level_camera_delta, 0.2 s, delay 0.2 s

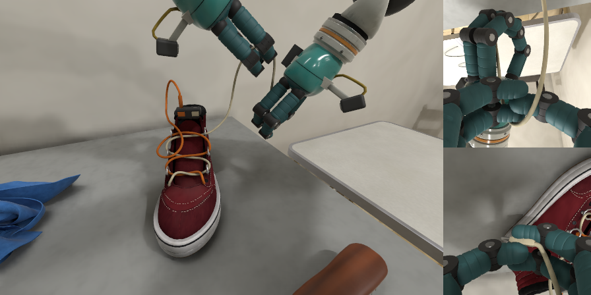R 72 148 311, -50 86 12, -60 -24 -76, 0, tips 0 0 123, 12 4 134, -12 -2 126. L 60 39 310, 71 67 24, -22 -11 97, 0, tips 0 3 126, 12 1 128, -12 1 128. Base. Head -12 30. Camera 1059, 0 50 86, 100 0 0

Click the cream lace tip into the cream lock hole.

R500500500500500500522t500479508i500517496m500520504 L500500500500500500501t500488491i500510493m500511493 B500500500
